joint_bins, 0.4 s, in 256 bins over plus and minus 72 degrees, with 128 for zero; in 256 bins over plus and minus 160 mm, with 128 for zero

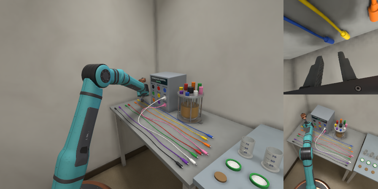R joints -49 26 91 69 31 -88, 612 799 808, 8 82 -56, -100 10 0, 31. Base. Camera 345 -469 1251, 19 93 -31, 97 -22 -7

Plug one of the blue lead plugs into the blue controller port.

127 132 127 132 127 123 71 128 128 128
